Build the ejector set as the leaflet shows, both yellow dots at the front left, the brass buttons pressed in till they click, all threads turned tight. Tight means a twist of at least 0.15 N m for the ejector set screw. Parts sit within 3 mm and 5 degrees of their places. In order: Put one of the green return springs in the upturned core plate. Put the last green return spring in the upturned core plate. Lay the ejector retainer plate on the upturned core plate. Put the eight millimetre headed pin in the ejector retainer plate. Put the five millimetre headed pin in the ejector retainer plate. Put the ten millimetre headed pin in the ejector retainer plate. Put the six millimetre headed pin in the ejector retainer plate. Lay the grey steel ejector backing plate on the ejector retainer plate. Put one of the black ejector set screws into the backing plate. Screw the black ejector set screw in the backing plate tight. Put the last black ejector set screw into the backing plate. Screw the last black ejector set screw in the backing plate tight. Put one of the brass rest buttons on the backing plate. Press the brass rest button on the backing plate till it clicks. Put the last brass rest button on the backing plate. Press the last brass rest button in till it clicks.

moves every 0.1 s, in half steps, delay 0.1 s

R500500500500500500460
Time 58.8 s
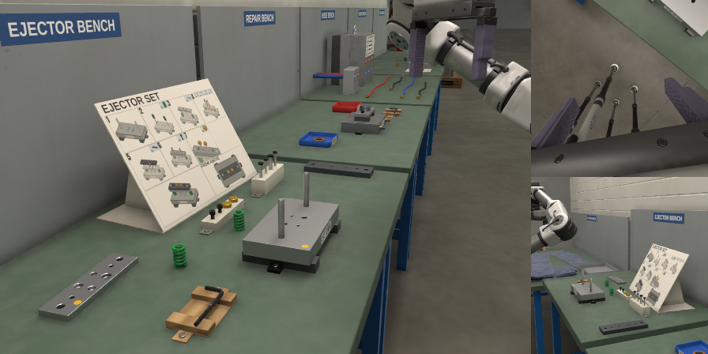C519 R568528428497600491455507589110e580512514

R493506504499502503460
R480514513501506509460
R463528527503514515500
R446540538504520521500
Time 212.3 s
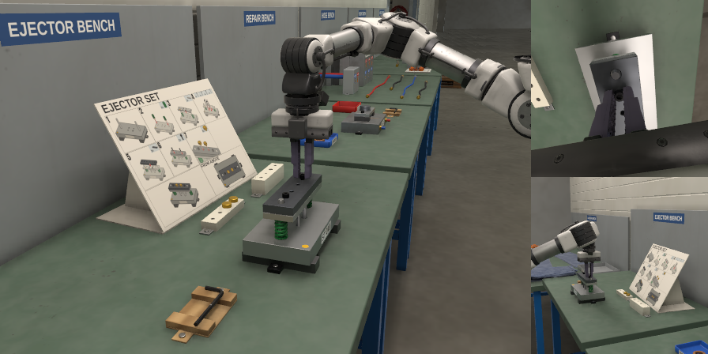C519 R518582473500600500595500469012e577518541

R501500497500500500505
hold
hold
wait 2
R499500503500498500500
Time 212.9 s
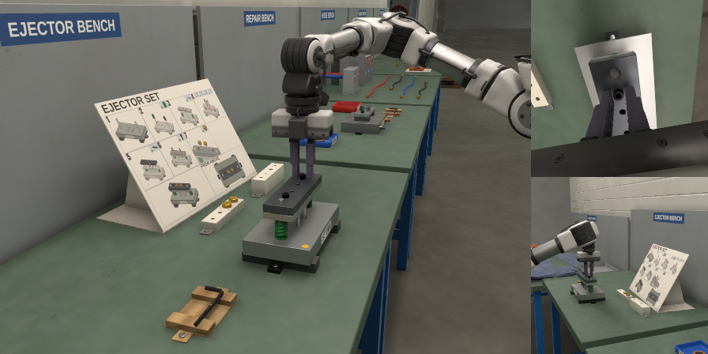C519 R518582472500600500595500469017e577518541

R499498503500482500500
R500494500500458500500
R500496500500426500500e493526507
R500498500498398501500
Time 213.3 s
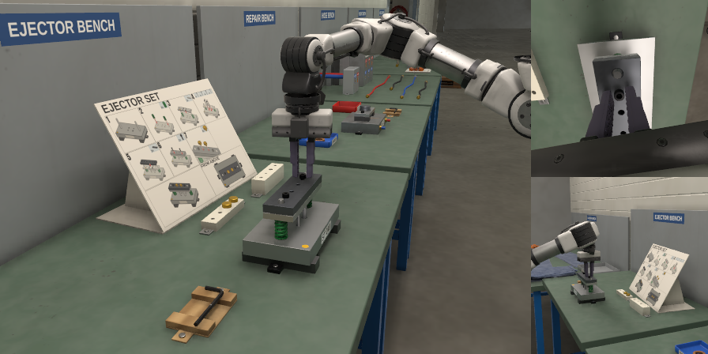C519 R518581473500600500597500478017e577518542

R498500501498382501500
R500500500498378501500
R502500499500378500500
R500500500500378500500
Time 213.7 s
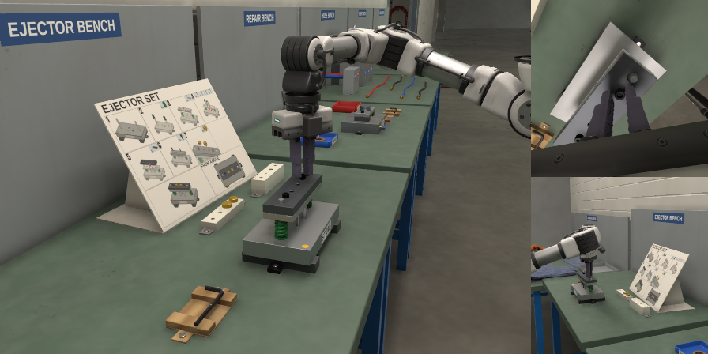C519 R518581472500600500581500559017e575525544

R500500500500378500500
R498500501498378501500
R500500500498378501500
R500500500500378500500
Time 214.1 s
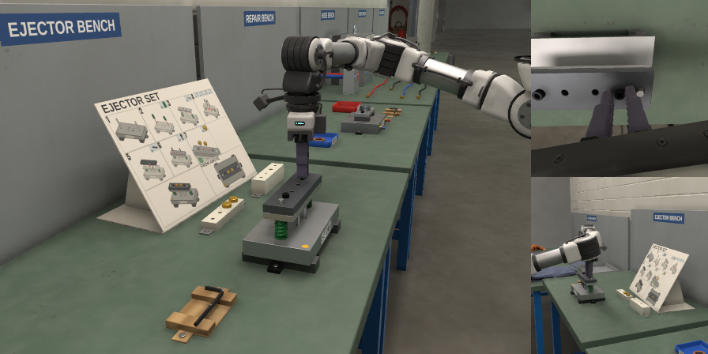C519 R518581472500600500516500599017e573531544

R500500500500378500500
R500500500497378499500
R501502502497378499500
R500500500500378500500
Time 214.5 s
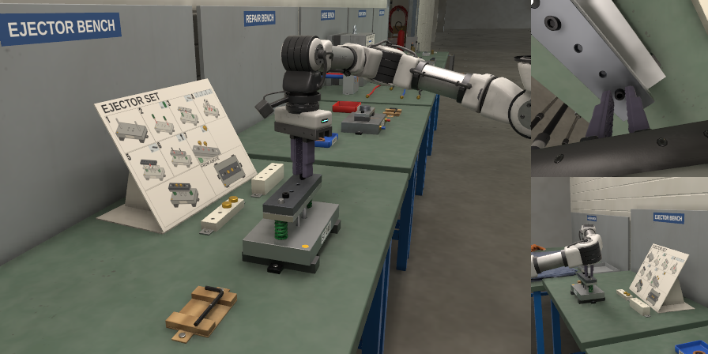C519 R518581472500600500425500566017e572536544

R500500500500378500500e502492499
R499500498498378501500
R500500500498378501500
R500500500500376500500e497506499
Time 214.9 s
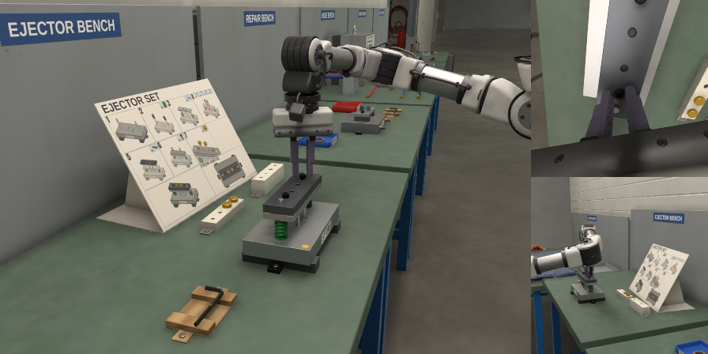C519 R518581473500600500401500484017e572536544

R500500500500376500500e502486499
R500500500500378500500
R501500502500378500500
R500500500497378499500
